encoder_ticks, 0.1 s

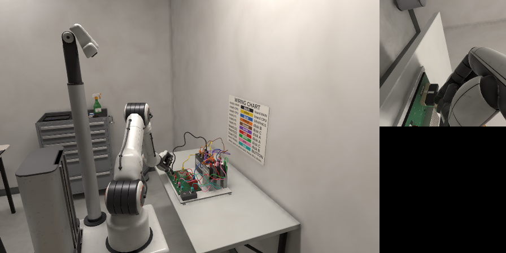R joints -69 44 104 44 -37 -62, 412 651 64, 70 9 -71, 2 99 14, 0, tips 30 62 114, 25 65 176, 9 62 106, -14 57 94, -32 55 85. Torso joints 535. Base. Camera 17 -750 814, 34 89 -29, 93 -36 -1
1259,2548,3228,2543,1625,1342,0,30,62,114,25,65,176,9,62,106,-14,57,94,-32,55,85,535,0,0,2048

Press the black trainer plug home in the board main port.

1259,2541,3232,2545,1632,1338,0,31,63,114,23,74,179,9,62,106,-14,57,95,-32,56,85,535,0,0,2048
